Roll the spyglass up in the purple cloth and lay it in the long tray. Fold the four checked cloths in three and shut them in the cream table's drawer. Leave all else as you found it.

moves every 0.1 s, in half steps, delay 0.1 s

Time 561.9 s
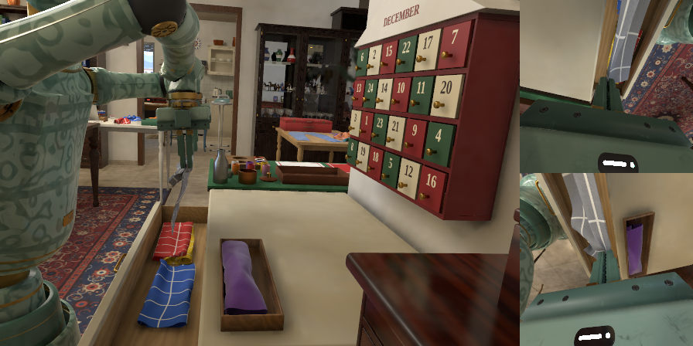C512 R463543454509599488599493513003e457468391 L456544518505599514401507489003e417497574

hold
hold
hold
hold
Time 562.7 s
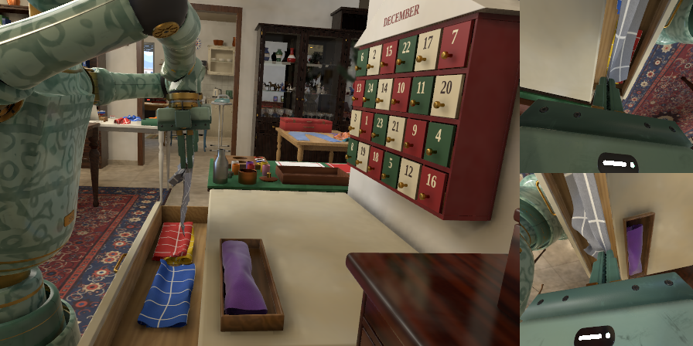C512 R462542454509599488599493513003e456468390 L456543517505599514401507489003e417497574

R494506487 L491504491500500500500
R487510474502500502500 L485508478498500502500
R480516455503502506500 L477514457495500505500
R474524440505502511500 L471522442493500507500
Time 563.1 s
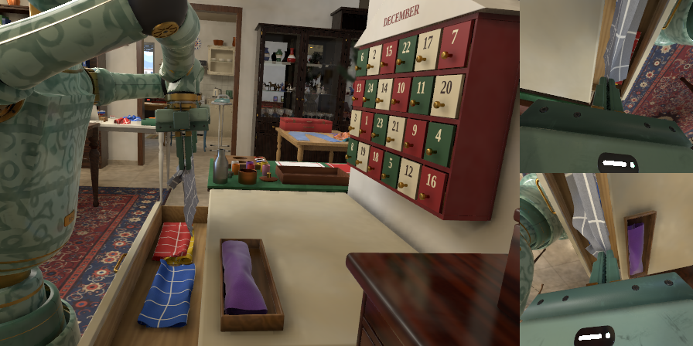C512 R461543452508599489599493513003e457469388 L454544515505599513401506489003e418497573

R468532433505502511500 L466528435491500509500
R466538433505502511500 L462534433491500509500
R466542433505502511500 L462540435491500509500
R466546433503502510500 L464546435493500509500
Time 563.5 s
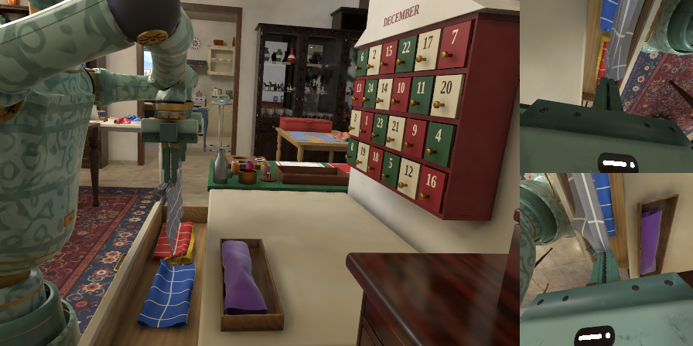C512 R454550438501600494599500512003e457476370 L447550501499600507401499489003e427501566

R466550435503500510500 L466550435493500507500
R466554439503500508500 L466552439493500507500e531562460
R467556447503500508500 L465554447493500507500
R467556459503500508500 L467554459493500507500
